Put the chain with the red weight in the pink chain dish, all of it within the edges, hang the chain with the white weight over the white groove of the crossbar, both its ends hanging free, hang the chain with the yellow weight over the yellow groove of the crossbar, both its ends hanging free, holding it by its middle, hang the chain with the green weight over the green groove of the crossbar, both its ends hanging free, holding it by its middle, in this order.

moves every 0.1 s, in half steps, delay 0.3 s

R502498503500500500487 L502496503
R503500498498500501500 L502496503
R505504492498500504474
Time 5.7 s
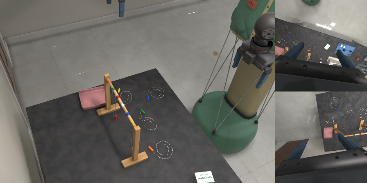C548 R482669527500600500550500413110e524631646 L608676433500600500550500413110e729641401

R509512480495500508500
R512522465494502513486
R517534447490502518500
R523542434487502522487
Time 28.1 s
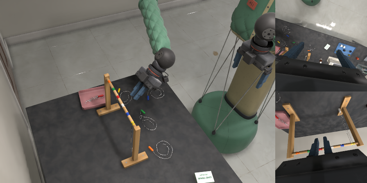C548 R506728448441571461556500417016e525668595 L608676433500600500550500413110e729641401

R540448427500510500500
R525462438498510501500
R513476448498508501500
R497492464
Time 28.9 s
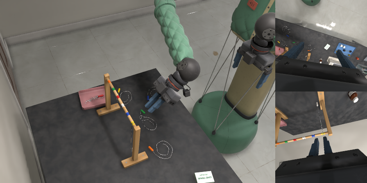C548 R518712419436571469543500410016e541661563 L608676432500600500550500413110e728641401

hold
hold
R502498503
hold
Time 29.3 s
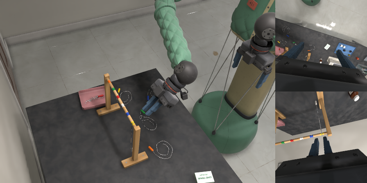C548 R516713417436571469544500410016e542662561 L608676433500600500550500413110e728641401

hold
hold
hold
R498502501
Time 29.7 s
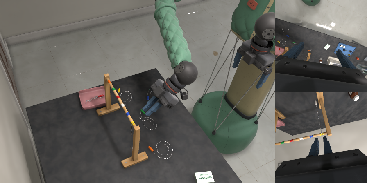C548 R516714417436570469544500410016e542662561 L608676433500600500550500413110e728641401

R493512500
R486526497
R481536493
R478542490
R479540492
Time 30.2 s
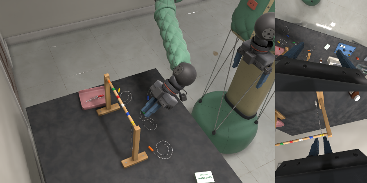C548 R515716416436570469544500410016e542663561 L608676433500600500550500413110e728641401

R480534494
R481524493
R482514494
R485508495
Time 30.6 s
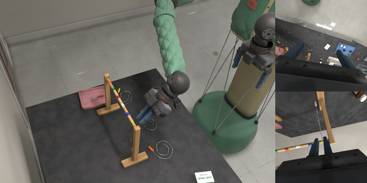C548 R510725414436571469544500410016e544668558 L608676433500600500550500413110e728641401

R489502497
R496500500
R499498503
hold
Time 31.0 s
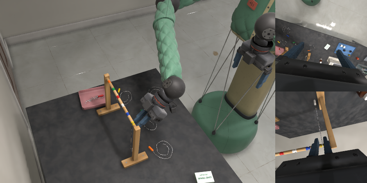C548 R507729412436571469544500410016e546671556 L608676433500600500550500413110e728641401

R500496504500500500484
hold
hold
hold
hold
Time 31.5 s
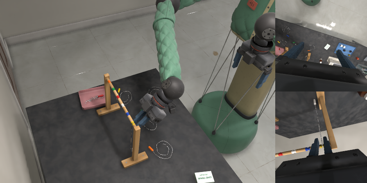C548 R506729412436571469544500410016e546672556 L608676433500600500550500413110e728641401

hold
hold
hold
R502496503
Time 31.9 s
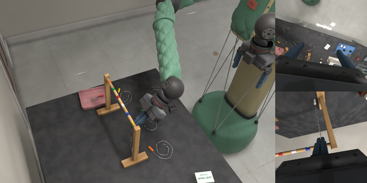C548 R506729412436571469544500410001e546672556 L608676433500600500550500413110e728641401

R508492505
R514488508
R521480511
R522472513
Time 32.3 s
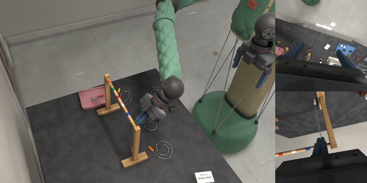C548 R506729412436571469544500410001e546671556 L608676433500600500550500413110e728641401

R512462509
R499456503
R488456496
R482460494
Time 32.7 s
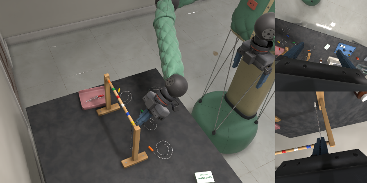C548 R510726413436570469544500410001e545669557 L608676433500600500550500413110e728641401

R480470498e517510478
R484478505
R489488513
R490490522
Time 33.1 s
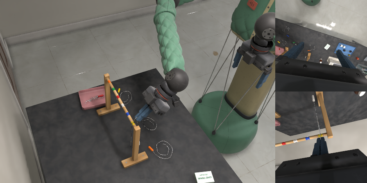C548 R508718412436571469544500410001e545665556 L608676433500600500550500413110e728641401

R488494531
R486496534
R483496541
R481496546
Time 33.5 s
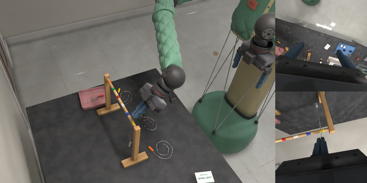C548 R505715414436571469544500410001e544665559 L608676433500600500550500413110e728641401

R480496547
R480498547
R482498544
R483498538
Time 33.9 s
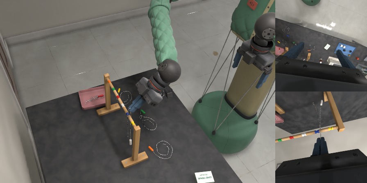C548 R501715422436570469544500410001e539664566 L608676433500600500550500413110e728641401

R486500532
R492504526
R495510519
R498518513
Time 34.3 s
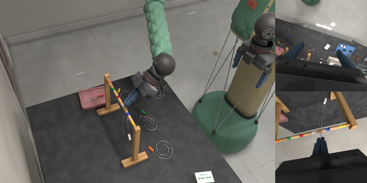C548 R497715430436570469544500410001e534663575 L608676433500600500550500413110e728641401

R500520507
R500518504
R502514503
R502508503
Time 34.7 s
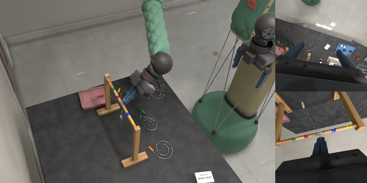C548 R496718434436571469544500410001e532664578 L608676433500600500550500413110e729641401

hold
hold
hold
hold
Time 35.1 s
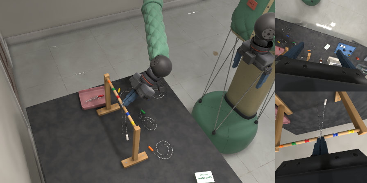C548 R495722434436571469544500410001e532666578 L608676433500600500550500413110e728641401

hold
hold
hold
R502496503500500500511
